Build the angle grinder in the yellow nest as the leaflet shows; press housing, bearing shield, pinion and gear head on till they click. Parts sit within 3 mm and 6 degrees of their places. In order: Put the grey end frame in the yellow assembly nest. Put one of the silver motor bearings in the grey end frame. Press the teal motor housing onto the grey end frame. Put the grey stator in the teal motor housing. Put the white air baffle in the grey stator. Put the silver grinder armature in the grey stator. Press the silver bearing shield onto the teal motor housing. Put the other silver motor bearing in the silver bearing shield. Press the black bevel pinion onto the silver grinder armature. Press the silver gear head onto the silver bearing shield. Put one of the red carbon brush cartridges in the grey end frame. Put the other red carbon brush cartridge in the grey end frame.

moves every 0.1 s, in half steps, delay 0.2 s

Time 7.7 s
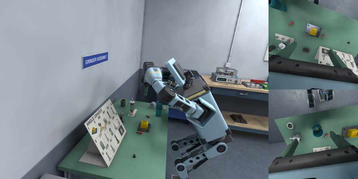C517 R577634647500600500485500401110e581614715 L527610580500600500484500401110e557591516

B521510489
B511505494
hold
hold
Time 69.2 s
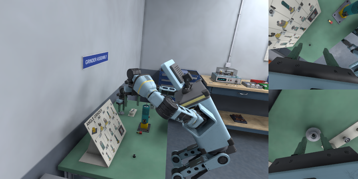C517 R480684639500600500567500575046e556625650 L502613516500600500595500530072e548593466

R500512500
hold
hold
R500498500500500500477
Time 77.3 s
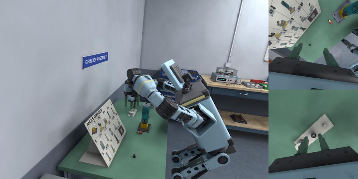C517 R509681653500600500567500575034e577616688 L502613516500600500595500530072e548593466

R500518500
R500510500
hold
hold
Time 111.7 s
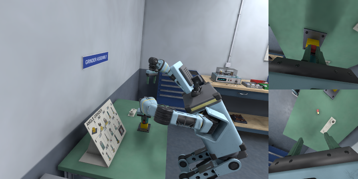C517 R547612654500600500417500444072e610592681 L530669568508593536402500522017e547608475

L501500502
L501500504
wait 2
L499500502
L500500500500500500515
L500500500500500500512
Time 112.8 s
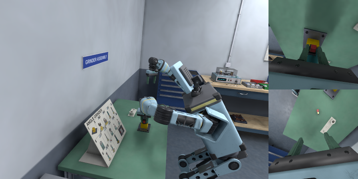C517 R547612654500600500417500444072e610592681 L530669568508593535403500522029e547608475

R498540485505500504500 L497464489
R497568474508500507500e506516514 L493440475498500501500
R498590464512500508500 L488424457496500501500
R500606458514500508500 L485416437491500502500
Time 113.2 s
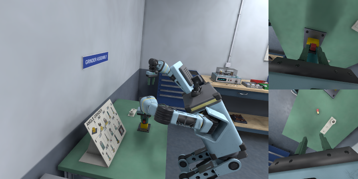C517 R547616653499600502417500444036e610594682 L530665567508593536403500522029e548607474

R497616455516500511500 L481418422487500502500
R497616455516500511500e483528501 L479418415484500504500
R497616455516500511500e475522493 L480418413482500503500
R498614456516502511500 L480416413482500503500
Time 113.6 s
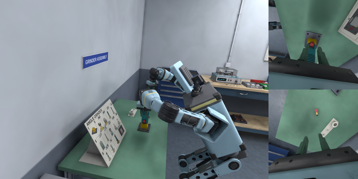C517 R547638644492599512417500444036e610600684 L527648554507595530402500522029e552599466

R498614456514500510500 L477418414484500504500e519484477
R498608458514500510500 L478420412484500504500
R497596462512500508500 L479422410482500503500
R498570470508500507500 L477426408482500503500
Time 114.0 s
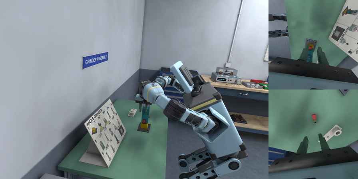C517 R547666633484596524417500444036e600608681 L522628533504598518402500522029e559593459

R499546481505500504500 L477438408482500503500
R499522489503500503500 L479462415484500504500
L482486428487500502500
R500500500 L487502444491500502500
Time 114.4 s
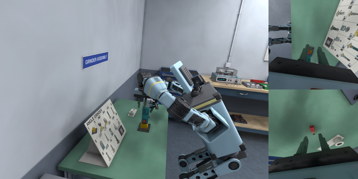C517 R547679628480593530417500444036e595612677 L518615516502600508403500522029e562589456

L490506462493500502500
L494504479
L498502493
hold
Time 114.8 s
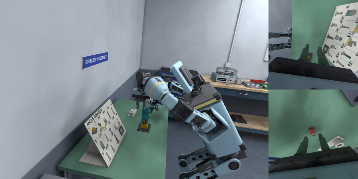C517 R547680627479593531417500444036e594612677 L515614503500600500403500522029e565590452

hold
R502512501
R502528501
R501538502500498500500
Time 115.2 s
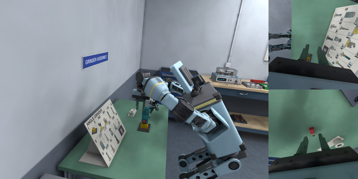C517 R547680627479593530417500444036e594613677 L515614502500600500402500522029e565590452

R502538501e496516501
R502532501e496510499
R500522500
R500512500
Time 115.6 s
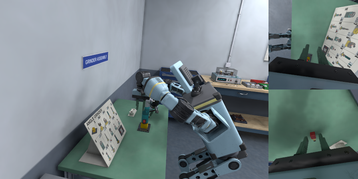C517 R547688628479593530418500443036e593616677 L515614502500600500403500522029e565590452

hold
hold
R500500500500500500474
hold
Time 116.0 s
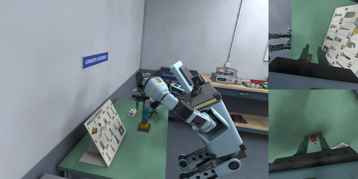C517 R547690628479593530418500443036e593617677 L515614502500600500402500522029e565590452

hold
hold
hold
R500500500500500500493
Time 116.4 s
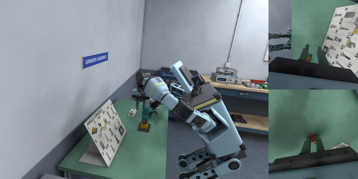C517 R547690628479593530418500443017e593617677 L515614502500600500403500522029e565590452

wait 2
R500480500
R500460500500504500500
R502450501500522500500
R506450502500544500500
R506458502498566499500e484476477
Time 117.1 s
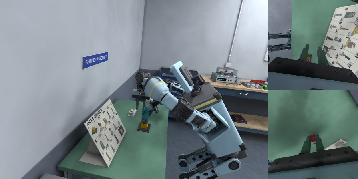C517 R547683628481593531414500449017e593614676 L515614502500600500403500522029e565590452

R508466500498582499500
R509470498501588498500
R509470498500588500500
R508472494500588500500e490474478
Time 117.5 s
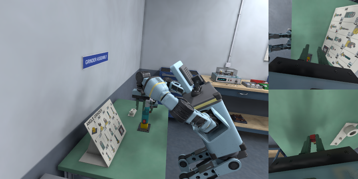C517 R549676628498593536400500495017e591611673 L515614502500600500403500522029e565590452

R505476491500590500500e492466477
R503480484500590500500e491480481
R499486481500588500500e493498489
R496492478500588500500e494500492
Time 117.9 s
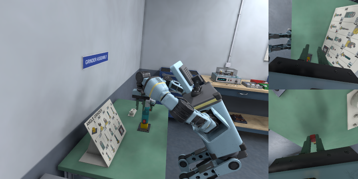C517 R550670626524593528424500564017e588606667 L515614502500600500403500522029e565590452

R495496474498588499500
R493498469499588502500
R491502468500590500500
R487504467500590500500
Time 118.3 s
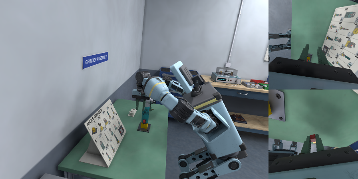C517 R549668621535593510471500596017e587606666 L515614502500600500403500522029e565590452

R485506464500588500500
R484506464499588502500
R483504466499590502500
R482504468498590499500
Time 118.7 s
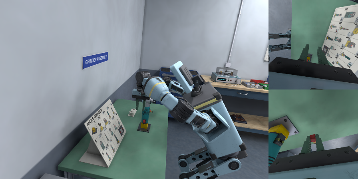C517 R546669614534593487536499593017e587607667 L515614502500600500403500522029e565590452

R481506467498590499500
R478506468500590500500
R477504470500588500500e518476509
R479504471500586500500
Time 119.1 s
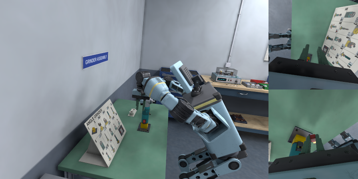C517 R542670606519593468586500550017e591607671 L515614502500600500403500522029e565590452

R483504474500580500500
R487502481499560502500
R491502489499540502500
R495500494500520500500
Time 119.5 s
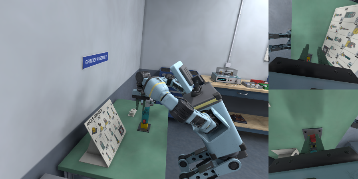C517 R538671601497593464600500492017e594602672 L515614502500600500402500522029e565590452

R498500499
hold
hold
R501500490
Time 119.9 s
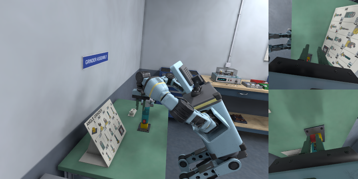C517 R537671600492593464598500479017e594599671 L515614502500600500402500522029e565590452

R504502480499500498500
R502502480
R500500487
R498500491
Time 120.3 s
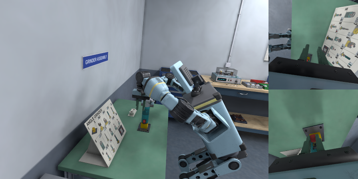C517 R538672597493593464598499479017e593599670 L515614502500600500403500522029e565590452

R500500494
R499500496
hold
hold
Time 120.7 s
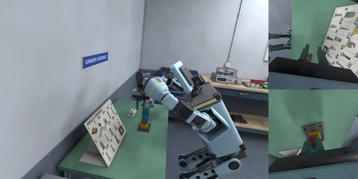C517 R538672595493593464598499479017e592599669 L515614502500600500403500522029e565590452

hold
R498500491
R497500482
R496500480
R497500482
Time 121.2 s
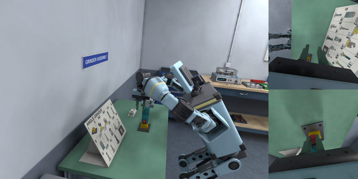C517 R537672594493593464598499479017e592599668 L515614502500600500403500522029e565590452

R498500487
R497500489
hold
hold
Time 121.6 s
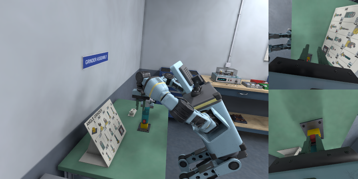C517 R537672590493593464598499479017e590599666 L515614502500600500403500522029e565590452

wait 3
R500500500500500500514
R500500500500500500512
hold
hold
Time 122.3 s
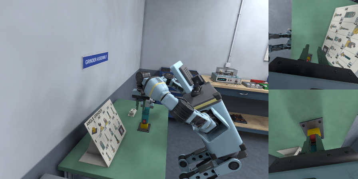C517 R537672590494593464598499479028e589598665 L515614502500600500403500522029e565590452

R499498502
R501484504
R503466509500498500500
R509440517502494501500
R513420527504488499511
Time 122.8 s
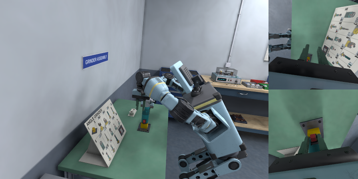C517 R537669591494593464598499480029e591597666 L515614502500600500403500522029e565590452

R523406534511478499500
R532402539515466498500e522480511
R534406539517462499500e513500514
R530418540515464500500e506512514
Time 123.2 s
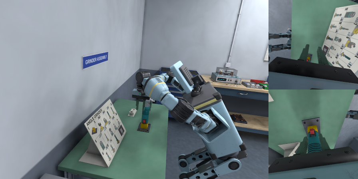C517 R540652597498595469600500492040e596592669 L515614502500600500403500522029e565590452

R525442535513470500500e506504508
R521466529510476501500e507496504
R515488521508484500500e507498506
R512506516506490502500
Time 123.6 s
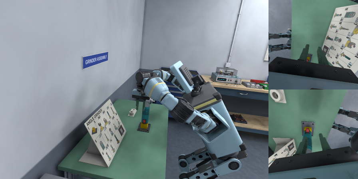C517 R545637604503597477599500514040e598593671 L515614502500600500402500522029e565590452

hold
hold
R500500500
hold
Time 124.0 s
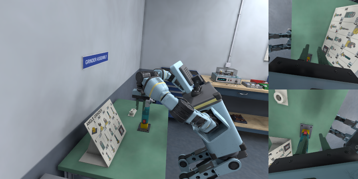C517 R548636608504598482597500523040e599593672 L515614502500600500403500522029e565590452

hold
hold
hold
hold
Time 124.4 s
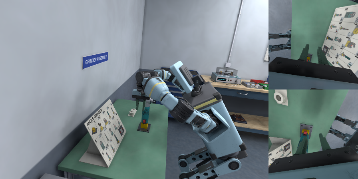C517 R548636608504598482597500523040e599593672 L515614502500600500403500522029e565590452

hold
hold
hold
hold
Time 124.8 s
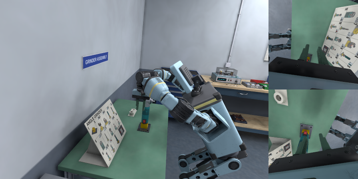C517 R548636608504598482597500523040e599593672 L515614502500600500402500522029e565590452

done
